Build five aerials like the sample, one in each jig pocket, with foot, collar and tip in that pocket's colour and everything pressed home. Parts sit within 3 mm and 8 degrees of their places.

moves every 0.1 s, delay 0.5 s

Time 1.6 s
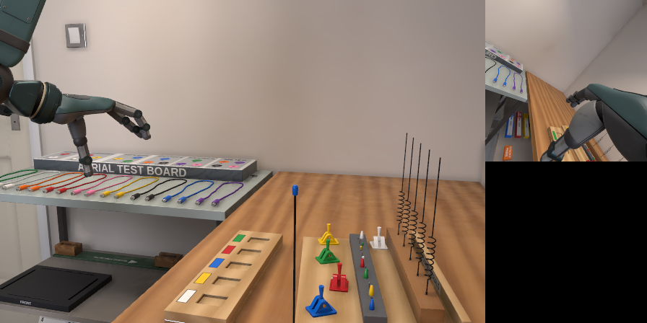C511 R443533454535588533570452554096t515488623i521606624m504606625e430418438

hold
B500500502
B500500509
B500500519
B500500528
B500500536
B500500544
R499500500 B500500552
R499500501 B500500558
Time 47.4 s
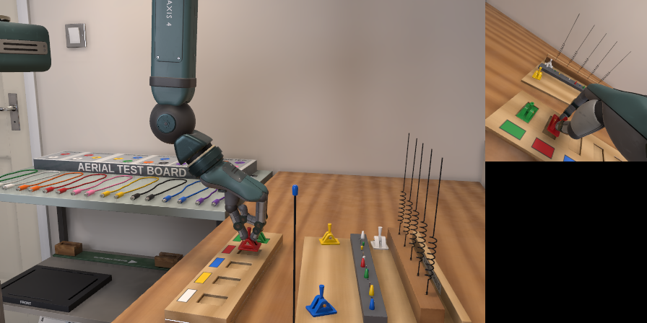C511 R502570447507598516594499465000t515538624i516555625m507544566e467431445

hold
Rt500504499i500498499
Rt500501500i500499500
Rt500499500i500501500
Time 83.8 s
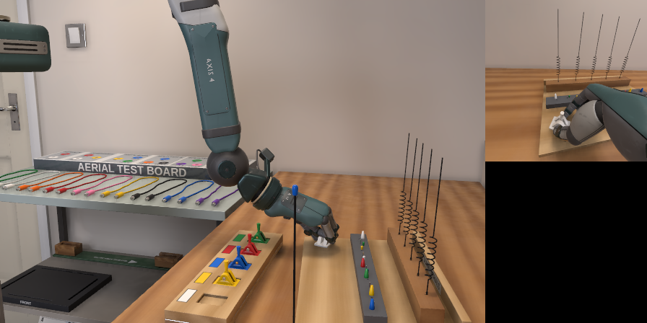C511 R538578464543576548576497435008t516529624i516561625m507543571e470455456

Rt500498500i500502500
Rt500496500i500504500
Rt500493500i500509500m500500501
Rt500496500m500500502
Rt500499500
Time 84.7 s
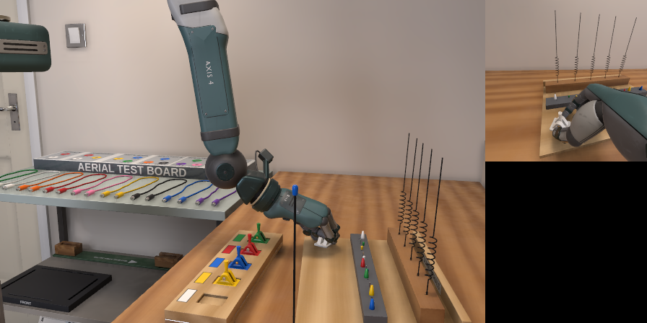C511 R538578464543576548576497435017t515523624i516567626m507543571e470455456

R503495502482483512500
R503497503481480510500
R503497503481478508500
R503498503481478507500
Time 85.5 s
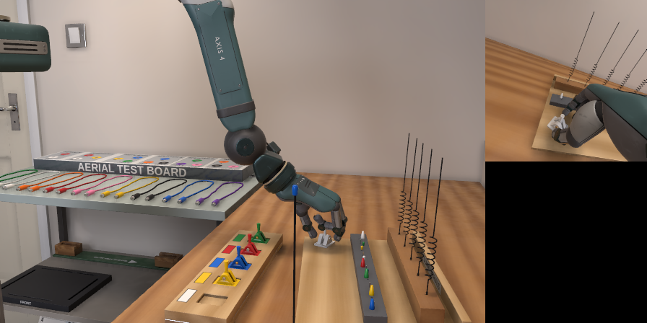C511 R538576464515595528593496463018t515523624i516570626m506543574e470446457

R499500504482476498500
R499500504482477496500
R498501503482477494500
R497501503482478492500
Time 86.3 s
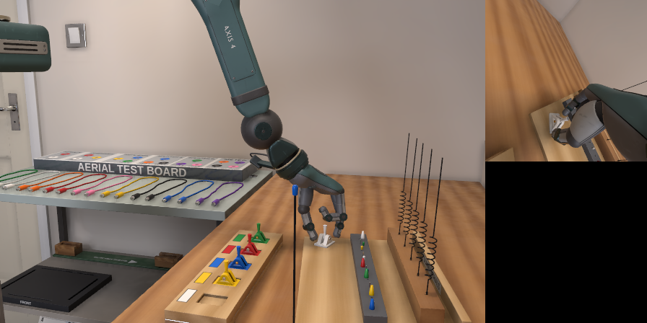C511 R538576465512597479594496534018t515523624i516570626m506543574e470445461

hold
R500500500499499499500
hold
hold
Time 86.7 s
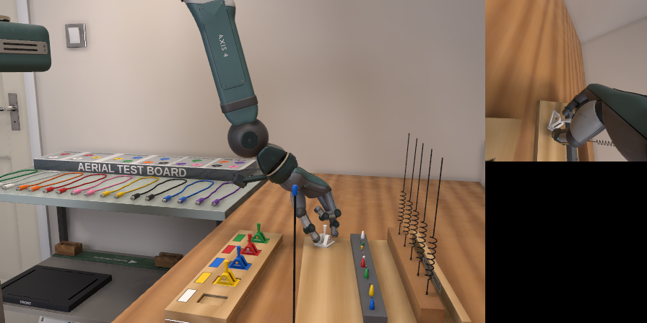C511 R538576466535585461578497562018t515524624i516570626m506543574e470447464

R500503501
R500506502500499500500
R500505502
hold
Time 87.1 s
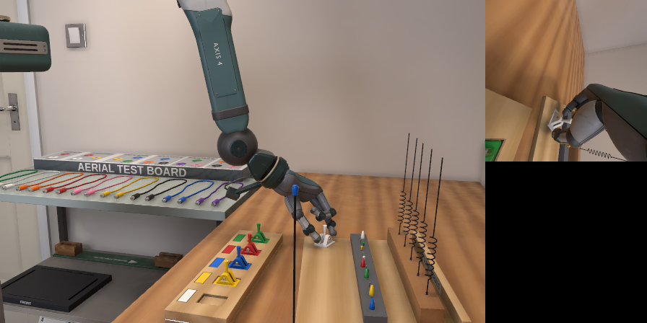C511 R538576466543580457573497568018t515524624i516570626m506543574e470449464

hold
hold
Rt500511500i500489500
Rt500502500i500497499m500500499
Rt500502500i500495499m500501500
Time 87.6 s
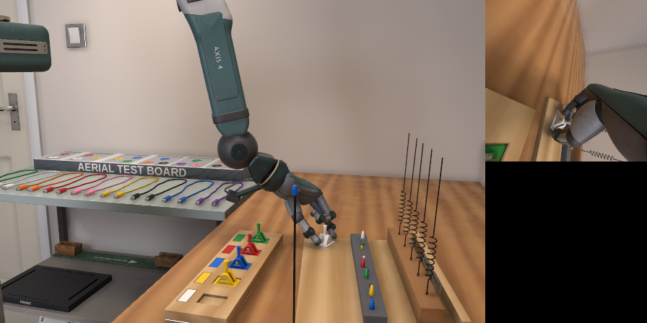C511 R538578466543580457573497568018t515524624i516570626m506543574e470450464

Rt500503500i500495500
Rt500504500i500497500
Rt500504500i500498500
Rt500502499i500497499m500500499
Rt500501499m500500498
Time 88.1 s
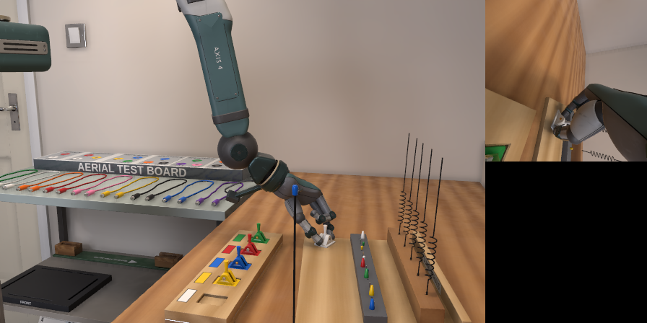C511 R538578466543580457573497568012t515528624i516565625m506543574e470450464

Rt500502499i500496499m500499497
hold
hold
hold
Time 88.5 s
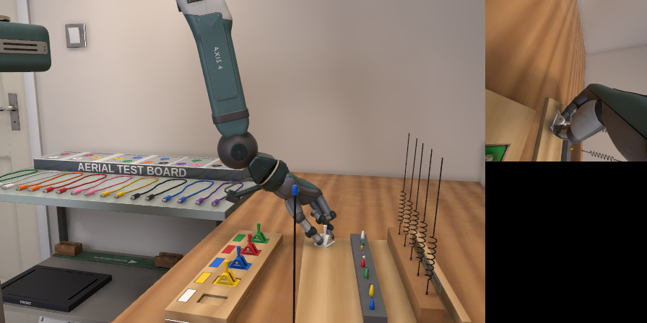C511 R538578466543580457573497568009t515530625i516563626m506544574e470450464

R500499500503503502500
R501499499508508506500
R503499498512512509500t500503500m500500499
R503498498514515510500
R503498498516517510500
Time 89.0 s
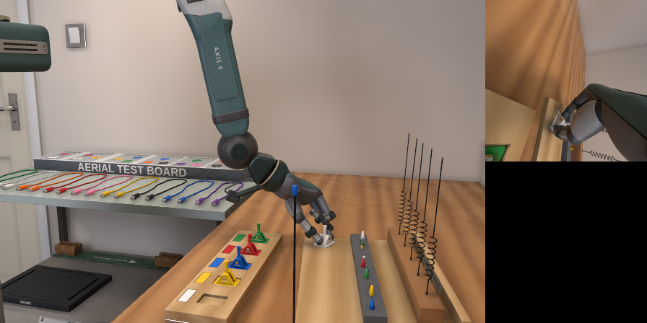C511 R538578466543580457573497568008t515529624i515562625m506543572e470450464

R503499498516519509500
R502499497516519507500
R501499497515519506500
R501500497515519504500
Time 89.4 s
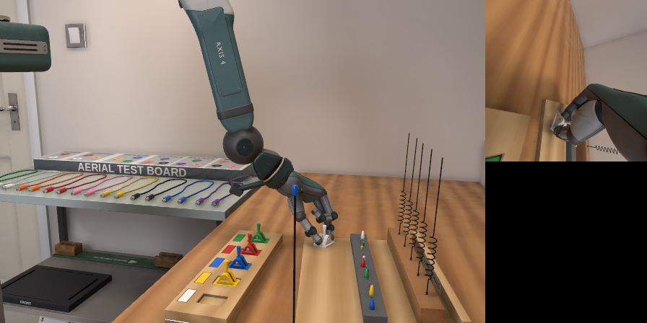C511 R538578466530588464582496558008t514529624i515561625m506543571e470447463

R501500497515520503500
R501500497514519502500
R500501497513517501500t502503499i500498500m500500499
R500501498509512500500
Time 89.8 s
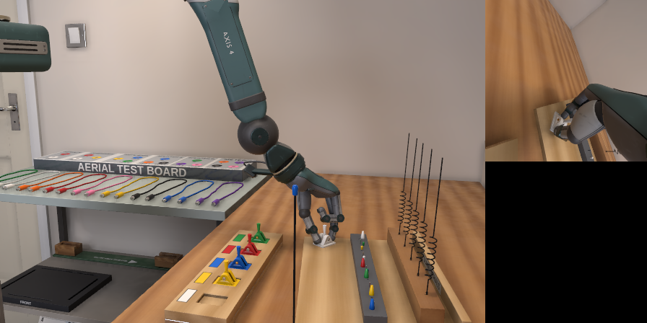C511 R538578466510598481595496531008t514529625i515561625m506543571e470446461

R500501499504505500500
hold
hold
Rt501501500i500499500
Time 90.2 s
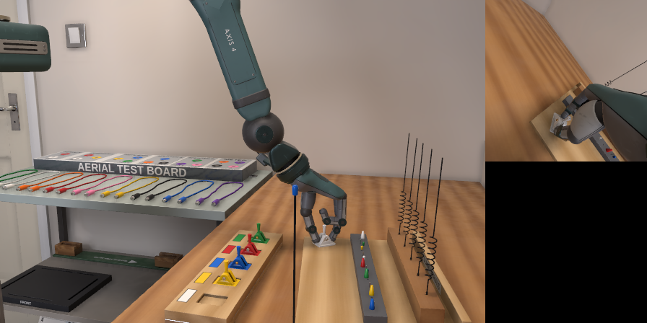C511 R538577465503600501600497502008t514529625i515561625m506543571e470446459

Rt500501500i500501500
Rt500498500i500502500
Rt500496500i499504500
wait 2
Rt500501500i500501500
hold
R500497501497496499500t501501500i500502500m500500502
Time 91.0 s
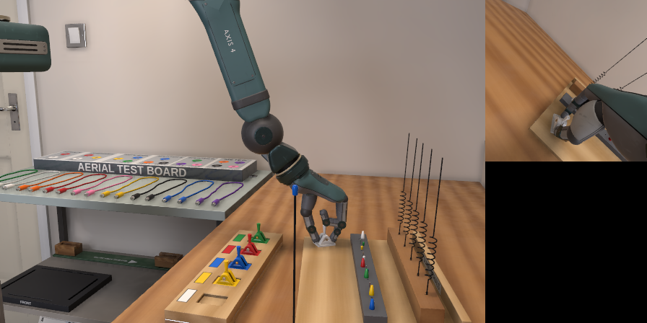C511 R538577465503600506600497494010t514528624i516563626m506543570e470446459

R500492502491488499500
R499491503487482498500m500500502
R499495503486481497500m500500502
R499499502489486498500m500500502
R500500500495493499500
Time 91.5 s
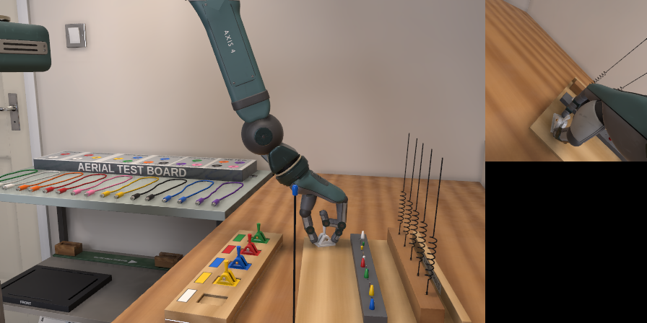C511 R538578465503600506600497495013t514526624i515565626m506543570e470446459

R500500500
hold
hold
Rt501505500i501493500
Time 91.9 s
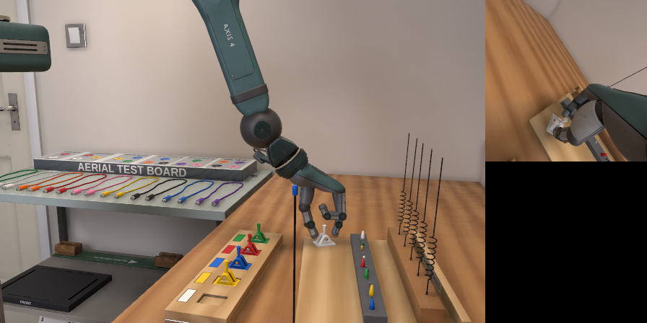C511 R538575466508599488598495520014t515526624i515567626m506543573e470444461

R500500501
Rt500505500i500493500
Rt500504500i500493500
Rt500504500i501493500
Rt500504500i501493499
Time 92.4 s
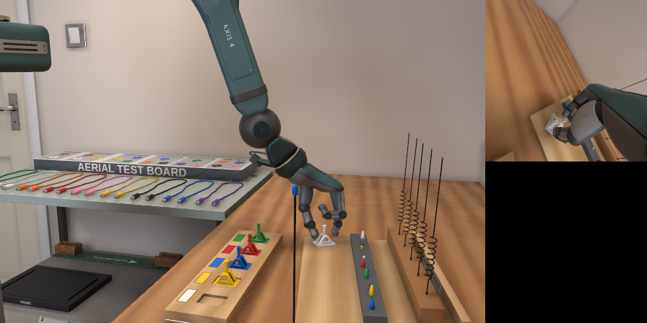C511 R538575466508599486597495524012t515527624i515566626m506543574e470444461

Rt500504500i501494499
Rt500504500
Rt500502499
Rt501505498i501494498m500500497
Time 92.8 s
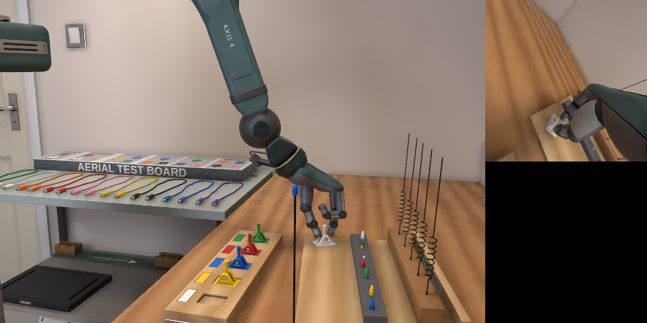C511 R538575466508599486597495524002t515533624i516557626m506543574e470444461

hold
Rt500506499i501493498m500500497
R499498500i501494498m500500497
R499495500m500500497
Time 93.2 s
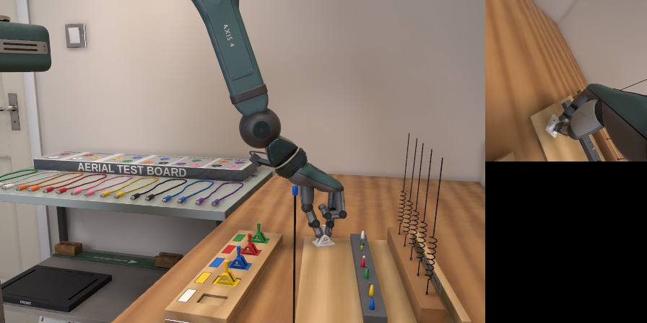C511 R538575466508599486597495524000t515536624i517552626m506543572e470444461

R500492500t501506498m500500497
R501490500
R500490500
R500491500
R500494500
hold
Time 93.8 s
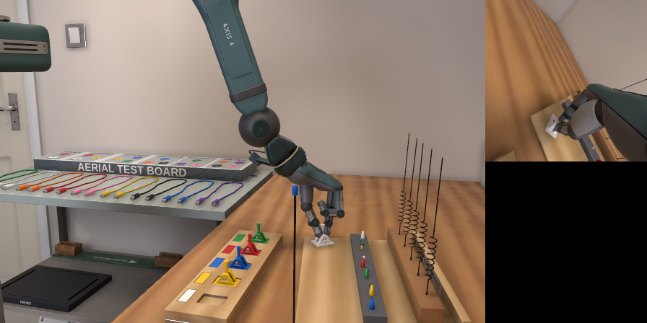C511 R538574466508599486597495524000t515536625i517552626m506544569e470442461

hold
hold
R494496492500502500500
R486492482500504500500
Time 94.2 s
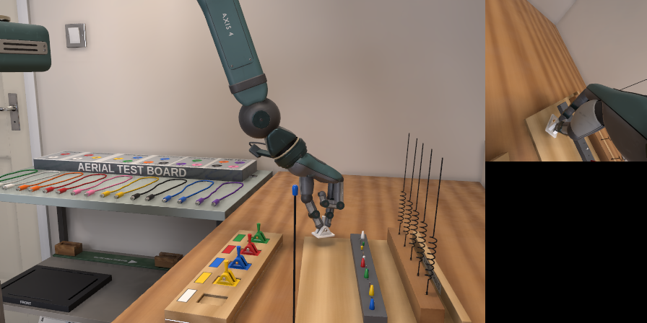C511 R538569466509599486597495524000t515536624i517552626m506543567e469439461

R479489472501506500500
R474489466501508500500
R471491462501509500500
R469493460501510500500
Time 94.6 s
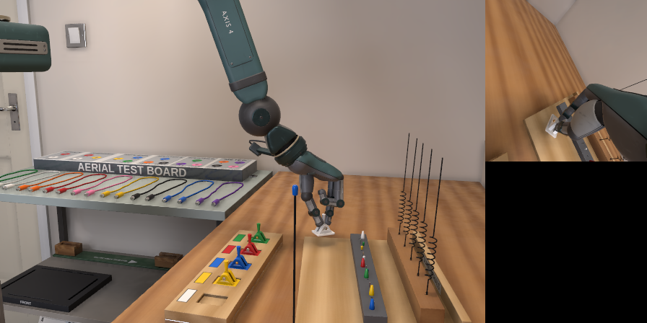C511 R537569465508599486597495523000t515536624i517552626m506543567e469437460

R469495459501511500500
R469497458501511500500
R469497458501511500500
R468498458501512500500
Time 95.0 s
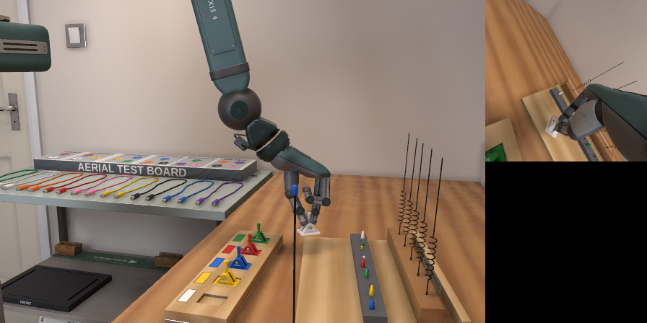C511 R524564449507599487599494510000t515536624i517552626m506543567e467430452

R468498458501512500500
R468498458501513499500
R468498458501513499500
R469499459501513500500
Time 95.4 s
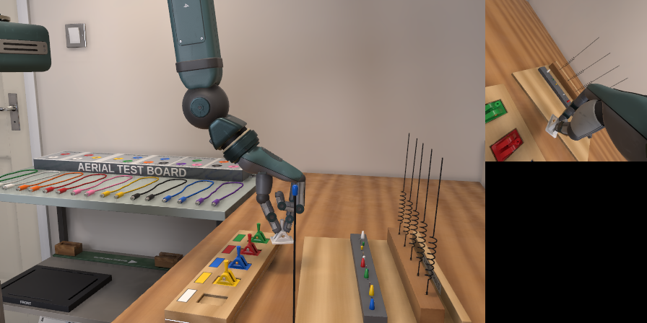C511 R513563434506599488600494495000t515536624i517552626m506543567e464425441

R471504462501512500500
R475511468500510500500
R484518480500506500500
R494519491
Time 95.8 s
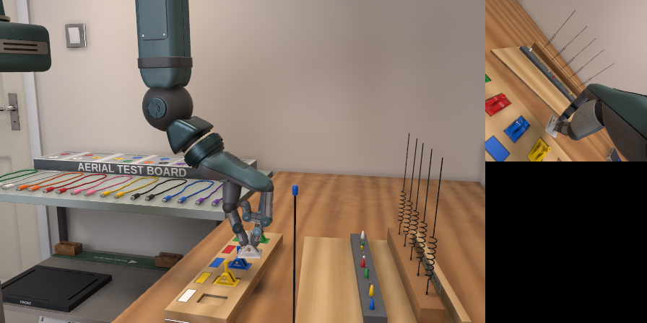C511 R499562416505599489597493476000t515536624i517552626m506543567e460423428

R498513497
hold
hold
R500500500500500500500
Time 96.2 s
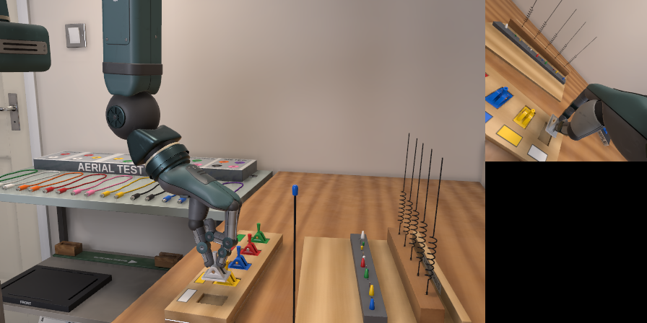C511 R489566404503599490592493462000t515536624i517552626m506543567e457427418

hold
R500504501
R500507501
R500508500
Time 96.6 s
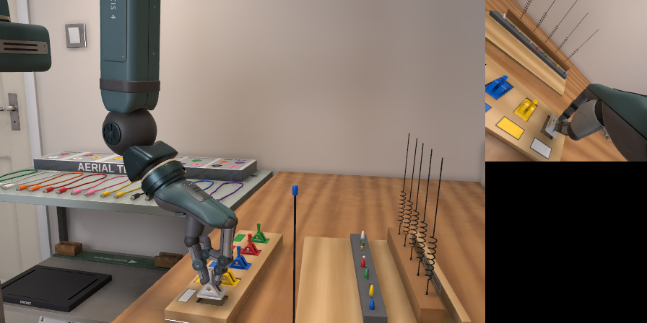C511 R488569403503599489592493461000t515536624i517552626m506543567e457430417

R500507500
R500504500
hold
hold
Rt501503499i500497499
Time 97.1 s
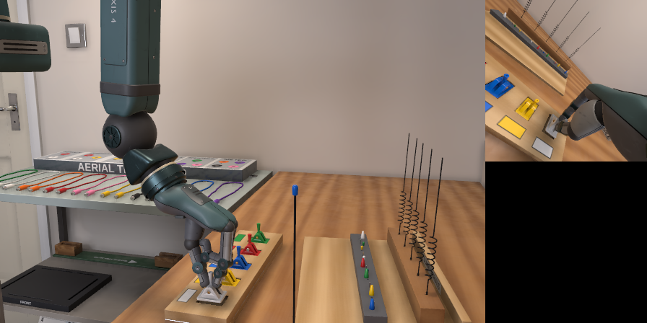C511 R489571403503599490592493462000t515536624i517552626m506543567e458433417

Rt500499500i500499500
Rt500498500i500502500
Rt500496500i500504500
Rt500492500i499511499m500500502
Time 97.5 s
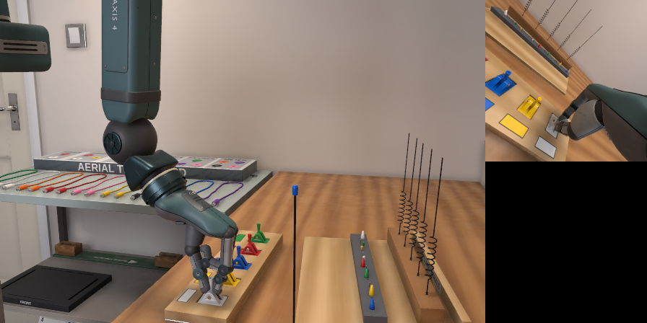C511 R489573403503599490592493462000t515536624i517552626m506543567e458434417

Rt500491500i498515499m500500504
Rt500497500m500500505
Rt500502500i499504500m500499503
Rm500500502
Ri500498500m500500502
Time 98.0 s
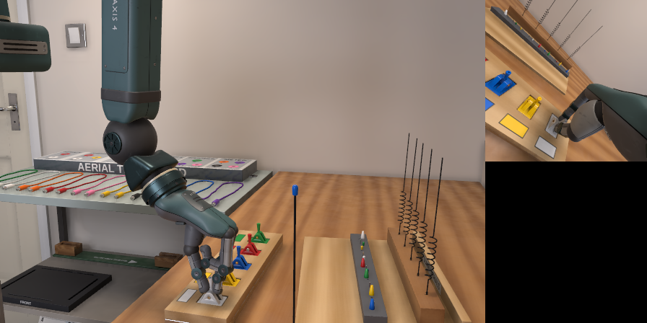C511 R489573403503599490592493462003t515531624i516555627m506543568e458434417

R500495500
R500486500i500499500
R503481501499498500500
R510480503498496500500
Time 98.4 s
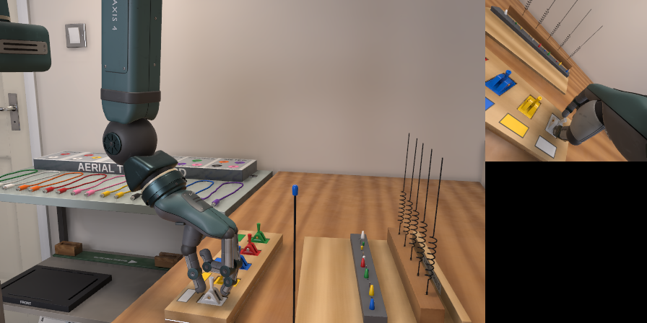C511 R489573403503599490592493461010t515529624i515565626m506543572e458434417

R522486507496491500500
R535495512492486500500
R545501515490482500500
R548503516489481500500
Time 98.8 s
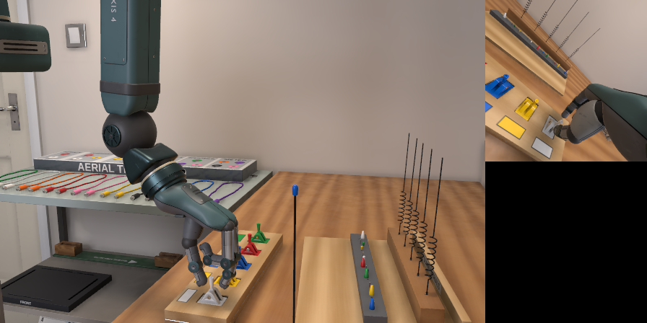C511 R489568403503599489592493463009t515530624i515564626m506543574e457429418

R548503517489482500500
R547504517489483500500
R547503517489484499500
R547503517489484498500
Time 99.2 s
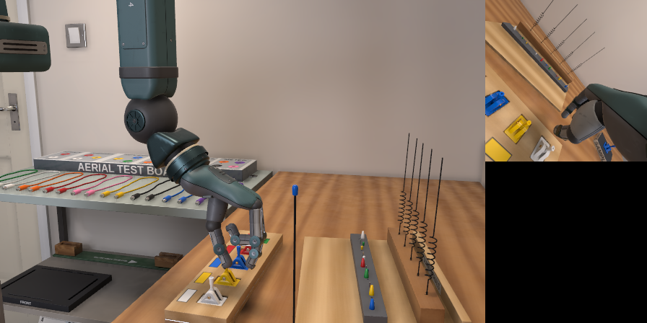C511 R503565407506598479598490482009t515530624i515564626m506543574e460428424

R546504517489485498500
R544504517489486498500
R537506514490488499500
R525510510492491499500
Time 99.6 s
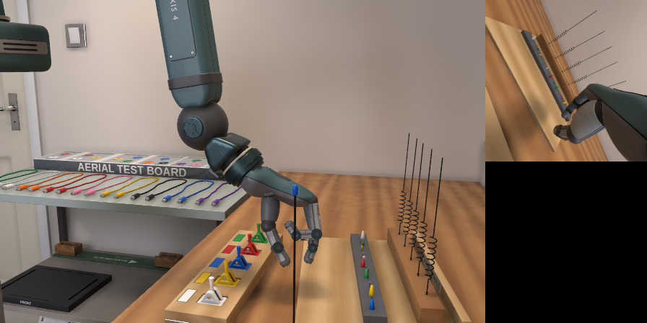C511 R524566413513593466599489510009t515530624i515564626m506543574e465434432

R513510506495494499500
R504505503497497499500
hold
R500500501
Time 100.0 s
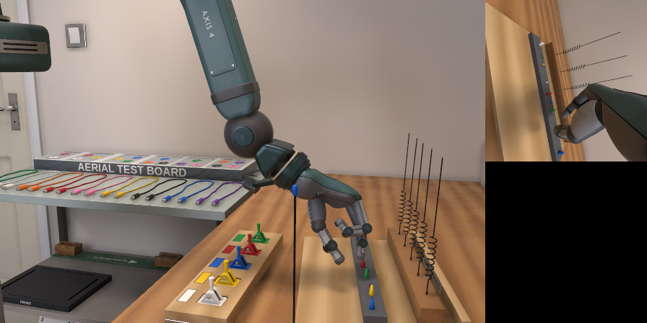C511 R543568419523586455594491532009t515530624i515564626m506543574e468443438

hold
R500503501t500505500i501494500
R501507501
R501509501t500505500i501494500
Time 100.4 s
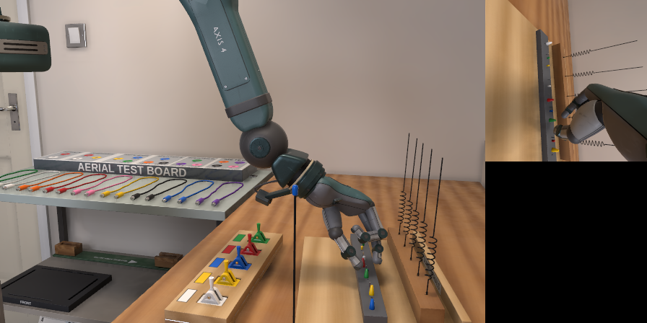C511 R546571421527583452592492538009t515530624i515564626m506543574e469448440

R500508500t500504500i501494500
R500506500t499504500i500494500
R500503500t499504500i500494500
Rt500505500i500495499
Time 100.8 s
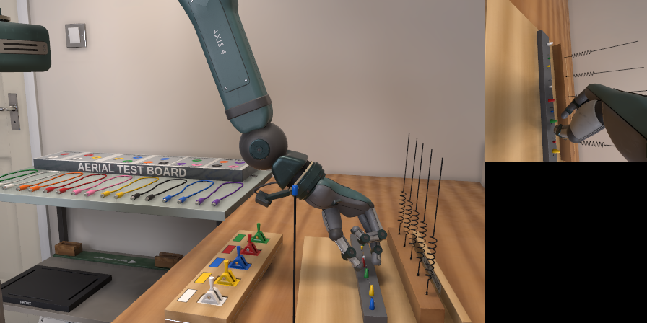C511 R547572421527583452592492538003t515533624i516560626m506543574e469449440

Rt501503499i501495498
Rt502504498m500500498
Rm500500497
R500501500m500500497
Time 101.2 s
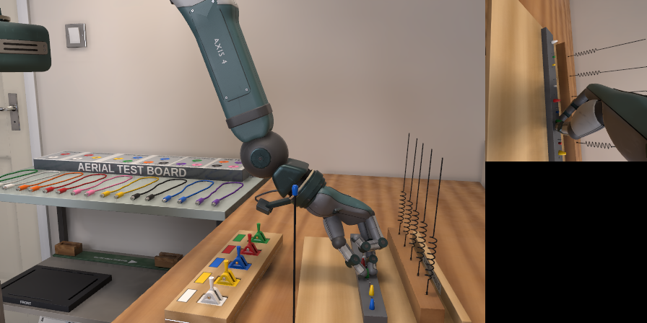C511 R547575421527583452592492538000t515537625i516555626m506543574e469452440

Ri500499499m500500497
Rm500500497
Rm500501498
R500500500
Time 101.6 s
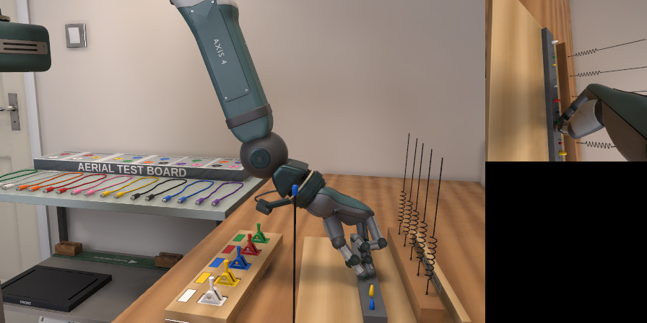C511 R547575421527583452592492538000t515536625i517551625m506543572e469452440

R500498500t501507498m500500499
R500495500i500498499m500500499
R500492500m500500498
R500490500t501507498
R500490500
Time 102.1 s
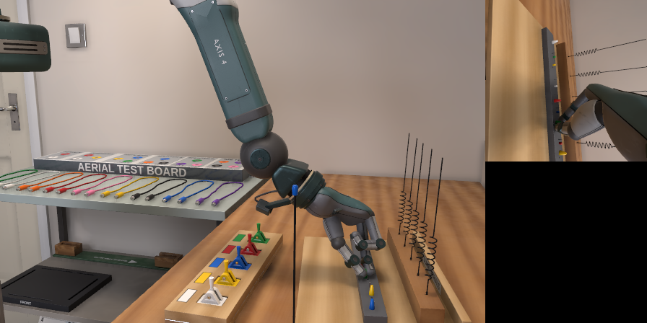C511 R547575421527583452592492538000t515536625i517551625m506544568e469452440

R500493500
hold
hold
R500500500
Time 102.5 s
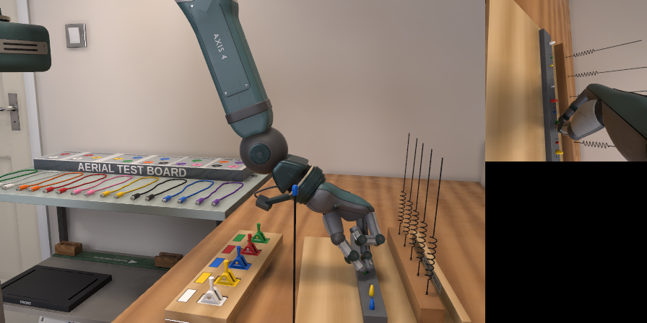C511 R547572421527583452592492538000t515536625i517551625m506544567e469449440

hold
R496499504
R490497511500499500500
R482495520500497500500
R474494528500496500500
R469493532499495500500
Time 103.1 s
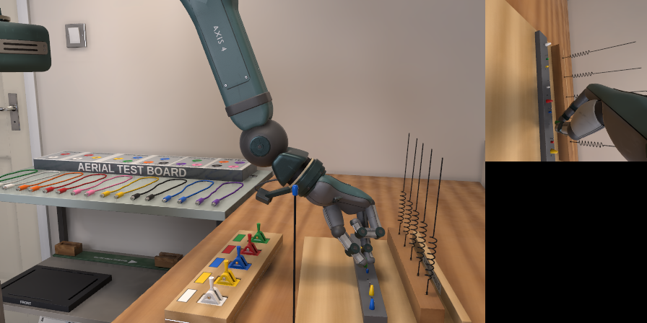C511 R547570421527583452592492538000t515536625i517551625m506544566e469447440

R468492535499494500500
R467493535499493501500
R466493536500493501500
R467493536500493500500
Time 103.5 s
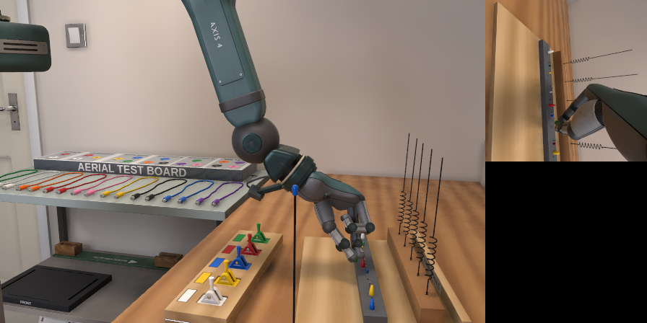C511 R541568427529583453591492541000t515536625i517551625m506544566e469442443

R467492536500492500500
R467493535499492501500
R469494533500492501500
R475501527500494500500
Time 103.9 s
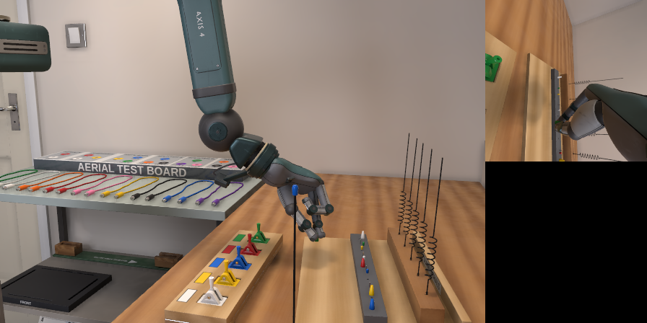C511 R527565442533583455586493550000t515536625i517551625m506544566e468434451

R485510517500496500500
R493513508500498500500
hold
hold
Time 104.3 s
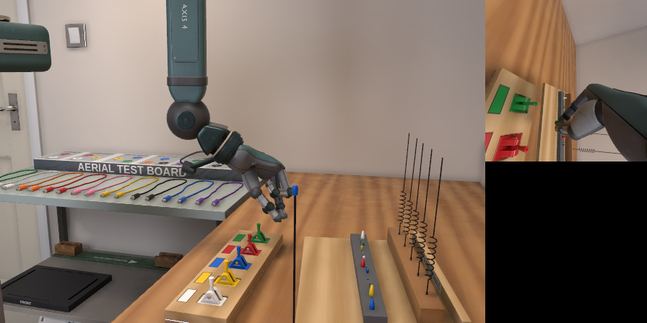C511 R512562458538583458580493559000t515536625i517551625m506544566e467429460

R500500501
R500500501
hold
hold
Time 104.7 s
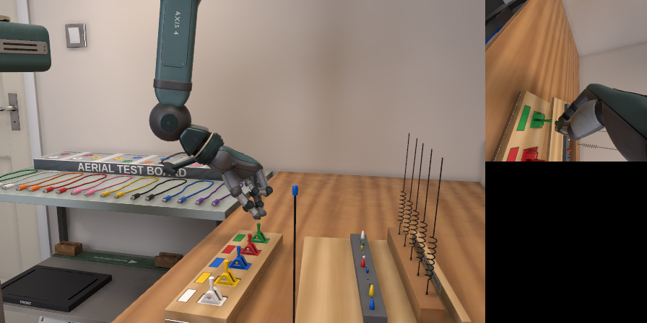C511 R507565464540583461577493564000t515536625i517551625m506544566e468433464

R500502501
R500504501
R500504501
hold
R500500500
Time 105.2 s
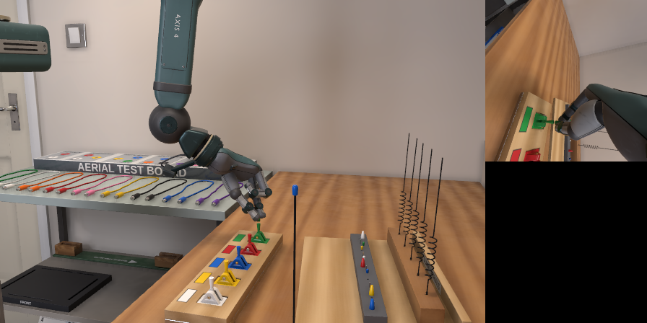C511 R507565464540583461577493564000t515536625i517551625m506544566e468433464

hold
Rt501506499i500499500
Rt500502499i500499500
Rt500499500i500501500
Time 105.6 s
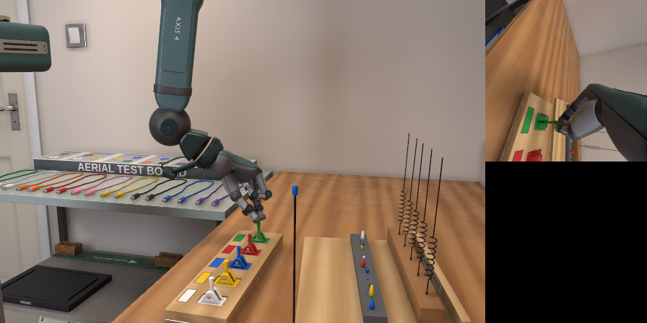C511 R507567464540583461577493564000t515536625i517551625m506544566e468434464

Rt500496500i500502501
Rt500495500i499505501
Rt500489499i498517500m500500504
Rt500492500i497517501m500500506
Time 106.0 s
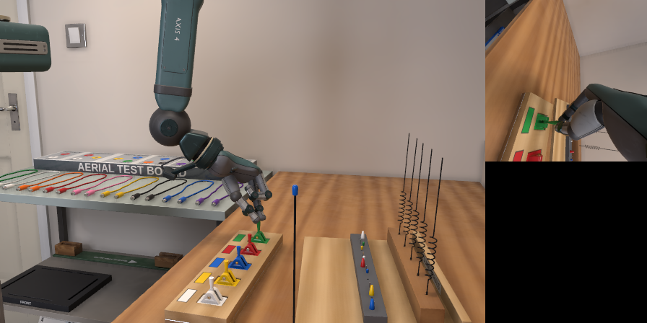C511 R507567464540583461577493564000t515536625i517552626m506544566e468434464

Rt500499500i499509499
Rt500504500i500501499
Rm500500502
hold
